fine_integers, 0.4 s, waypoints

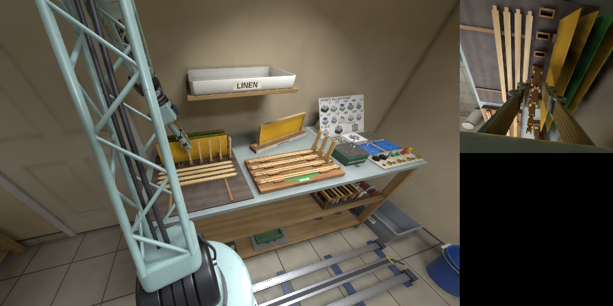R -6 -610 166, -34 1 -94, -2 -100 0, 34. Base. Head -106 37. Camera -44 126 629, -22 -77 -60, -96 27 0
-640,-60971,16559,-30891,247,5414,3405,0,0,0,-18456,6472

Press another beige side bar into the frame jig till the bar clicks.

-633,-60971,16550,-30894,246,5411,1003,-15,7,-1,-18448,6473
